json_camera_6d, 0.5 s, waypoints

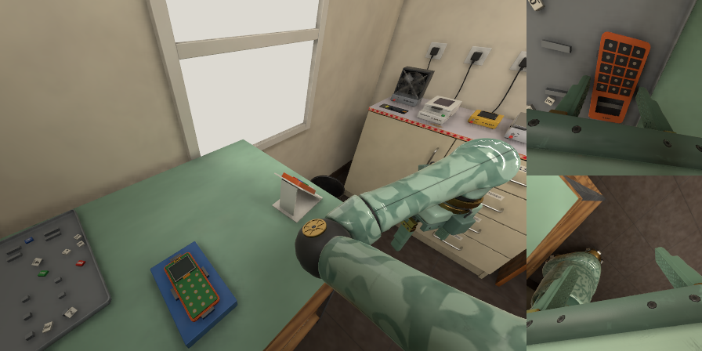R 354 142 479, 0 77 63, 97 -15 18, 110. L -676 256 366, 0 77 64, -71 45 -54, 66. Base. Camera 461, 0 -77 -63
{"right": {"position": [0.354, 0.142, 0.479], "rotation": [-0.231, -0.616, 0.753, 0.973, -0.147, 0.179], "gripper": 0.110}, "left": {"position": [-0.676, 0.256, 0.366], "rotation": [0.706, 0.451, -0.546, -0.709, 0.450, -0.543], "gripper": 0.066}, "base": [0.000, 0.000, 0.000]}

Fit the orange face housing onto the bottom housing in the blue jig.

{"right": {"position": [0.354, 0.142, 0.479], "rotation": [-0.231, -0.616, 0.753, 0.973, -0.147, 0.179], "gripper": 0.110}, "left": {"position": [-0.676, 0.260, 0.369], "rotation": [0.705, 0.452, -0.547, -0.709, 0.450, -0.543], "gripper": 0.030}, "base": [0.000, 0.000, 0.000]}
